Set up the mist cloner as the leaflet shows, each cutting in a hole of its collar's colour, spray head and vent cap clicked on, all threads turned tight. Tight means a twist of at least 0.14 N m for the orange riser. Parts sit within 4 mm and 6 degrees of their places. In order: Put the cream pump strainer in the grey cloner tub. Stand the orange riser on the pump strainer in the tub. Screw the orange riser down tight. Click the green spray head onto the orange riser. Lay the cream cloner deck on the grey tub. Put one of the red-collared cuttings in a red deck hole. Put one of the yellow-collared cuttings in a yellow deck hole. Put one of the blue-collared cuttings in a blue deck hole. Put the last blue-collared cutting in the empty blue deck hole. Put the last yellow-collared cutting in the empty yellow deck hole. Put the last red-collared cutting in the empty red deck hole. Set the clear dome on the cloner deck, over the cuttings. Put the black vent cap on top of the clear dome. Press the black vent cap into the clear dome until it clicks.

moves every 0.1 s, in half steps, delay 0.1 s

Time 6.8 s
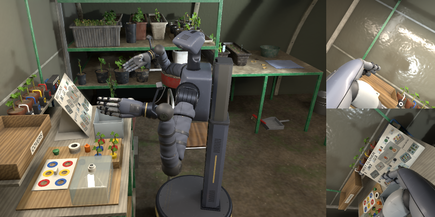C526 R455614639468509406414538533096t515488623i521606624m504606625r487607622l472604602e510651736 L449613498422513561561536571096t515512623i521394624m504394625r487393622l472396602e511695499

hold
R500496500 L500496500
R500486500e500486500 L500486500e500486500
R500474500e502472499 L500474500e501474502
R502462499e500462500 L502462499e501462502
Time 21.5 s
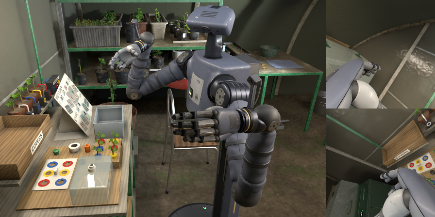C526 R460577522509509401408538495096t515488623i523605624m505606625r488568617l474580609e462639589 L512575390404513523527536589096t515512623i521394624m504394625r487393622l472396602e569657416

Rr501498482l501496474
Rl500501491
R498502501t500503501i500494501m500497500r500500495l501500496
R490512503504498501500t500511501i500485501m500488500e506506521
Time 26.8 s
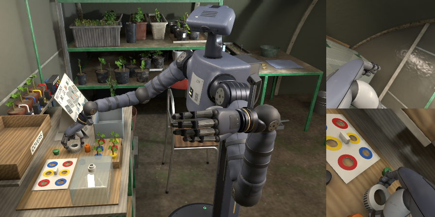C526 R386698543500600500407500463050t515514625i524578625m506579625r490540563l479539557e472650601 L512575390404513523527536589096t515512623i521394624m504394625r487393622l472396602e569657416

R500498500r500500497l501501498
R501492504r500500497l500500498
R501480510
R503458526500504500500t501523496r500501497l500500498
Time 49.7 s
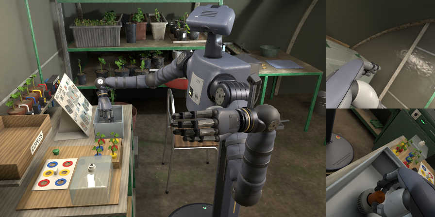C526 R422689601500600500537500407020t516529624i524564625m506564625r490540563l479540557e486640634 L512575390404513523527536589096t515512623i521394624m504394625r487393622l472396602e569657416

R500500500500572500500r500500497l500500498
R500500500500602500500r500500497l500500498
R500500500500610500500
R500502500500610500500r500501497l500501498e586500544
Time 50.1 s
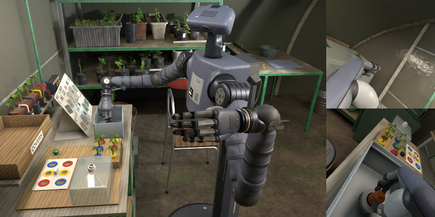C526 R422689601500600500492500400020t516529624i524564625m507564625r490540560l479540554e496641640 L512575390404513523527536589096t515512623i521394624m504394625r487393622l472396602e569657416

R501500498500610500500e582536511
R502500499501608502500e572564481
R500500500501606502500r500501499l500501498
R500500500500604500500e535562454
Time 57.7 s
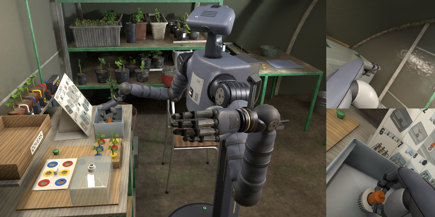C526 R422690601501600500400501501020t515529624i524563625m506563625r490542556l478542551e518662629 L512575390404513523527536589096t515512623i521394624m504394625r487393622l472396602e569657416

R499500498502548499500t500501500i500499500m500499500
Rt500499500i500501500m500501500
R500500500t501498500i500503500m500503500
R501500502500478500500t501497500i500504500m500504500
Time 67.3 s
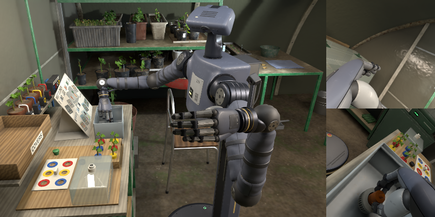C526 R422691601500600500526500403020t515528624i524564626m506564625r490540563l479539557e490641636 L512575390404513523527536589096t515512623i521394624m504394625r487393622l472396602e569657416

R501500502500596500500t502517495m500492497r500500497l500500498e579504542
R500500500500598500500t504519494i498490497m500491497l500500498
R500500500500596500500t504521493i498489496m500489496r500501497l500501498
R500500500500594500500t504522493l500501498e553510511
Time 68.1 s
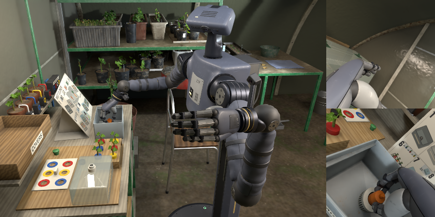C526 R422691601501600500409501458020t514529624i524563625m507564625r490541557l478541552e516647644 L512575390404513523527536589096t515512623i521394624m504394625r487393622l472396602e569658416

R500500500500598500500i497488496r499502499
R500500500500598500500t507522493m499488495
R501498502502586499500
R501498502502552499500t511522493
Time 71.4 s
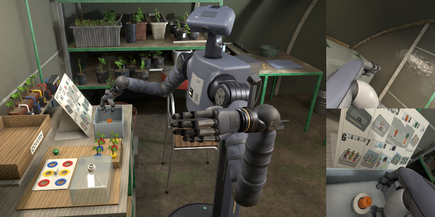C526 R422675601500600501415500552036t515521624i524572625m507573625r490540566l478539560e504652635 L512575390404513523527536589096t515512623i521394624m504394625r487393622l472396602e569657416

hold
hold
hold
Rt500498501i500503501m500498500
Rt500490502i498512502m499486492
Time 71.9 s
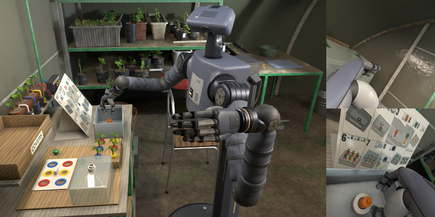C526 R422675601500600500415500552036t515521624i524572625m507573625r490540566l478539560e503648639 L512575390404513523527536589096t515512623i521394624m504394625r487393622l472396602e569658416

Rt500479501i495524501m499473473
Rt501473498i495527497m500475462
Rt501477497i494519496m501489465
Rm501499479
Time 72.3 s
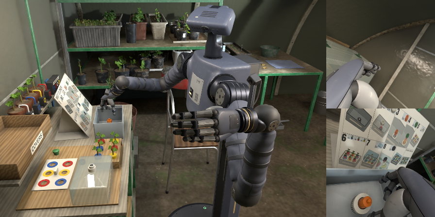C526 R422675601500600500415500552055t515501626i519596627m505546597r490540566l478539560e503648639 L512575390404513523527536589096t515512623i521394624m504394625r487393622l472396602e569658416

Rm500500490
Rm500499495
Rt500505501i500498500
R499494490498500501500t499514502i499491502
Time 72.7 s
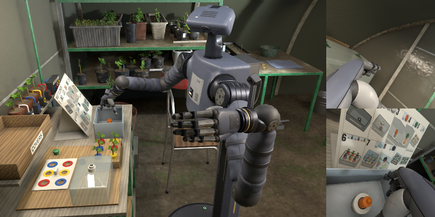C526 R422675601500600500415500552072t515488623i516606624m506544575r490540566l478539560e503648639 L512575390404513523527536589096t515512623i521394624m504394625r487393622l472396602e569657416

R495486476496502501500t499516501i499487501
R484478453493504504500t500512500i500485501
R473472431488508508500t500510500i500488500
R463478417482512511500t500512500i500488500
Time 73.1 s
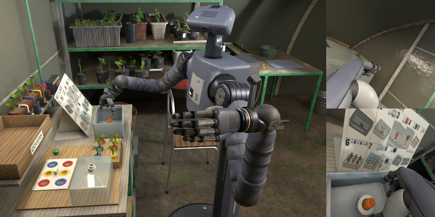C526 R420673596499600497416500554048t515504625i515591625m506543574r490540566l478539560e499650635 L512575390404513523527536589096t515512623i521394624m504394625r487393622l472396602e569657416

R454490415479514514500t500506500i500490500
R445506418480514516500t500503500i500495500
R440518424480514516500t500502500i500497500
R436526429480512516500
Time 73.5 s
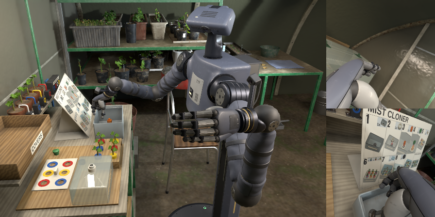C526 R410670577488598484421500561032t515513625i515578626m506543574r490540566l478539560e490656620 L512575390404513523527536589096t515512623i521394624m504394625r487393622l472396602e569657416

R434530432480512518500t500499500i500498500e480516439
R432534432480514518500t501507499i501492499m500500499r500500499l501500499
R431536435480514518500t500502500i500500499m500501500r500501500l501500500
R431538437483514520500i500502500m500500501r500500501
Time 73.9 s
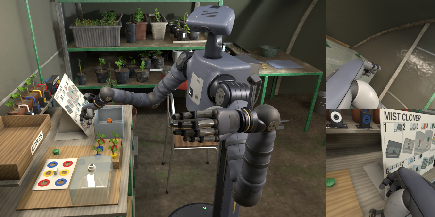C526 R395676562474592472427501569028t515516625i515575625m506543574r490540566l479539560e485660605 L512575390404513523527536589096t515512623i521394624m504394625r487393622l472396602e569657416

R431540437483514520500m500500501r500500501
R431540437483514520500
R433540442483514522500e481492435
R445534454487512518500e483490449
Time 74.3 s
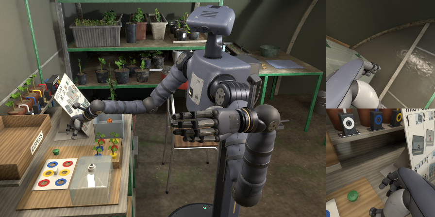C526 R379684547459584464435501576028t515517625i515577625m506543574r490540566l479539560e482662589 L512575390404513523527536589096t515512623i521394624m504394625r487393622l472396602e569657416

R462524469491508513500
R482512487
R495504497499502502500
hold
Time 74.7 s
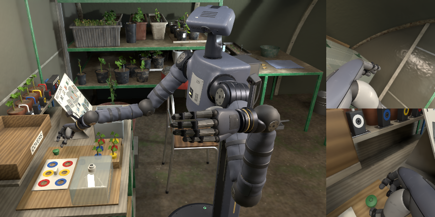C526 R370689539449577461439500579028t515517625i515577625m506543574r490540566l479539560e479660580 L512575389404513523527536589096t515512623i521394624m504394625r487393622l472396602e569658416

hold
R494512500
R486526496
R480536489
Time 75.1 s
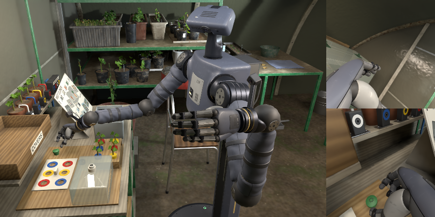C526 R369690540449577461440500580028t515517625i515577625m506543574r490540566l479539560e478659580 L512575390404513523527536589096t515512623i521394624m504394625r487393622l472396602e569658416

R480540487t500506500i500496500
R484534488i500495500
R490522493t500506500i500495500
R495510497498502501500t500505500i500495500
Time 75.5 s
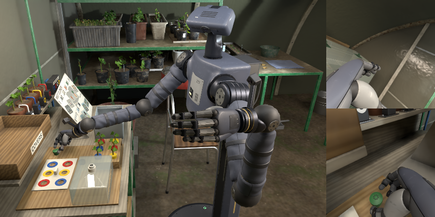C526 R365698537449577461440500580023t515521625i515574625m506543574r490540566l479539560e476657575 L512575390404513523527536589096t515512623i521394624m504394625r487393622l472396602e569658416

R498502501t500505500i500496500
R500500500500500500500t500505500i500495500
Rt500501500i500499500
Rt501517495i502484495m500500498r500500498l500501499
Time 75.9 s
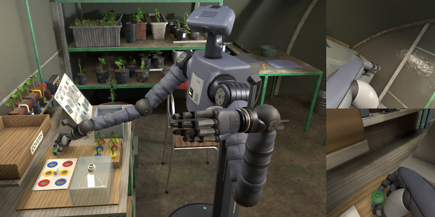C526 R364699537448576461440500580016t515526625i515570626m506543574r490540566l479539560e475656573 L512575390404513523527536589096t515512623i521394624m504394625r487393622l472396602e569658416

Rt503533487i504468487m500500497r500500497l500500497
Rt505542479i507459479m500500497r500500497
Rm500500497r500500497l501500497
Rt512538482m500500497r500500497
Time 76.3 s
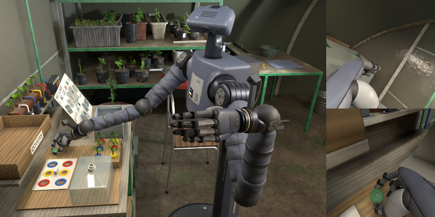C526 R364699536448576461440500580009t510531623i526567625m506544572r490540564l479539557e475656573 L512575390404513523527536589096t515512623i521394624m504394625r487393622l472396602e569658416

Rt515537482m500500497r500500497l501501498
Rt514538481m500500497r500500497l500500498
hold
Rt505539480i507460480m500500497r500501497l500500498
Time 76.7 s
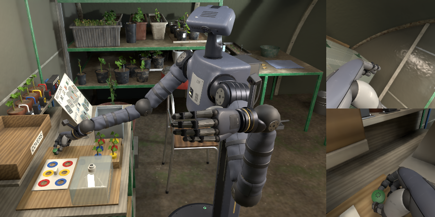C526 R365700537448576461440500580012t517529624i515569625m506544568r490540560l479540554e475656573 L512575390404513523527536589096t515512623i521394624m504394625r487393622l472396602e569658416

hold
R500498500t501538481m500500497l500501498
R500496500
Rt500538481m500501498r500501499l500501499
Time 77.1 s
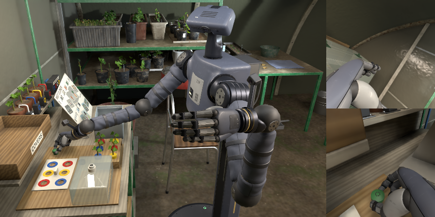C526 R365700537448576461440500580012t520529624i515569625m506544564r490541557l479540552e475656573 L512575390404513523527536589096t515512623i521394624m504394625r487393622l472396602e569658416

R500500500
hold
Rt500538481i508459480r499501499l500501499
R501494502
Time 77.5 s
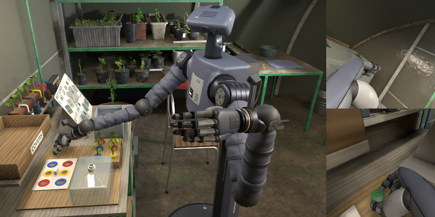C526 R365699536448576461440500580012t519529624i515569625m506545563r490542557l478541551e475656573 L512575390404513523527536589096t515512623i521394624m504394625r487393622l472396602e569658416

R506486507
R519472522500498500500
R535456542
R548444559500496500500e536528579
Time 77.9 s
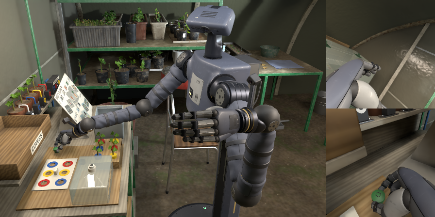C526 R366696538449576461440500580012t517529624i515569625m506545563r490542556l478542551e477658577 L512575389404513523527536589096t515512623i521394624m504394625r487393622l472396602e569658416

R558440569500492500500e540524593
R561442572500490500500e543518596
R563444573500490500500e542510594
R564446575499490498500e544502593
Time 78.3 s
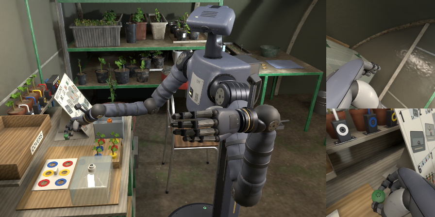C526 R378684552450576459436500577012t516529624i515569625m506545563r490542556l478542551e486663595 L512575390404513523527536589096t515512623i521394624m504394625r487393622l472396602e569658416

R564450577499490498500e546494595
R565456581500492500500e551488596
R566462583498492501500e558480598
R568472584498490499500
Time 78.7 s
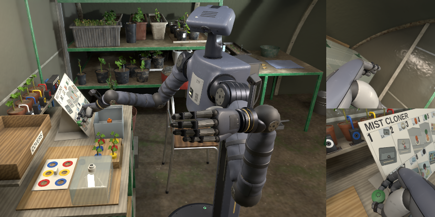C526 R392673568453576456431500573012t516529624i515569625m506545563r490542556l478542551e496663615 L512575390404513523527536589096t515512623i521394624m504394625r487393622l472396602e569658416

R569480586499490498500
R571486587500490500500
R571492586500490500500
R570500584500492500500t503538482i508458479r500501500
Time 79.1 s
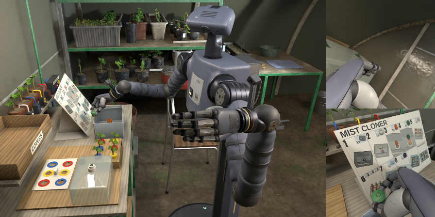C526 R408668587457576452426501568012t516529624i515569625m506545563r490542556l478542551e512655636 L512575390404513523527536589096t515512623i521394624m504394625r487393622l472396602e569658416

R572504581500492500500
R562506569500492500500
R546506551500494500500e567466524
R525506530
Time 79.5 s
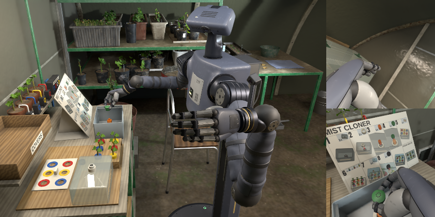C526 R423668603460576449422500563012t514529624i515569625m506545563r490543556l478542550e534646648 L512575390404513523527536589096t515512623i521394624m504394625r487393622l472396602e569658416

R510504512
hold
hold
hold
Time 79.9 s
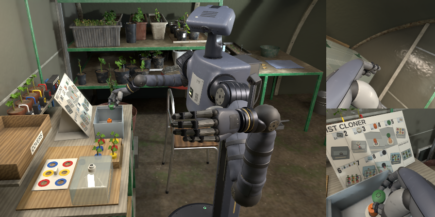C526 R426669607460576449421500562012t513529624i515569625m506545563r490543556l478542550e539643649 L512575390404513523527536589096t515512623i521394624m504394625r487393622l472396602e569658416

hold
hold
R500502500
R500504500
hold
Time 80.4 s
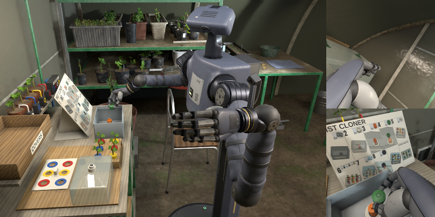C526 R426669607460576449421501562012t513529624i515569625m506545563r490543556l478542550e539643649 L512575390404513523527536589096t515512623i521394624m504394625r487393622l472396602e569658416

hold
hold
R496510493
R492520486501500498500
R485534477
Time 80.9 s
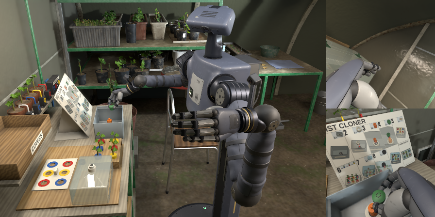C526 R426670607460576449421500562012t513529624i515569625m506545563r490543556l478542550e538644649 L512575390404513523527536589096t515512623i521394624m504394625r487393622l472396602e569657416

R481544472501498498500
R488542479
R495534489
R499526496
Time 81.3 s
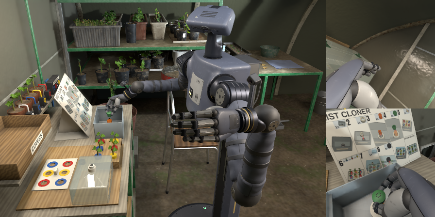C526 R423679602462577449421501561012t513529624i515569625m506545563r490543556l478542550e534649645 L512575390404513523527536589096t515512623i521394624m504394625r487393622l472396602e569657416

R500522500
R500516500
R502514499
hold
